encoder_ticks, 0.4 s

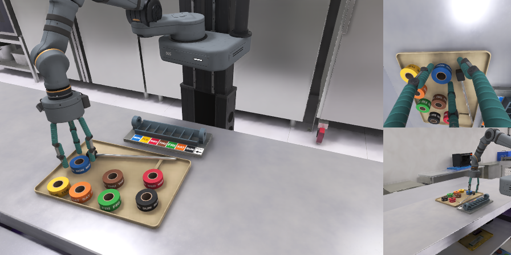R joints 43 -47 55 89 2 36 -157, 623 -40 30, 9 11 -99, -60 -79 -14, 73. Torso joints 877. Base. Camera 991 624 592, -68 -46 -57, -54 84 -3
2533,1510,2671,3057,2070,2461,266,73,877,0,0,2048

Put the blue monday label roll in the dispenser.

2533,1510,2678,3056,2074,2455,266,61,876,0,0,2048
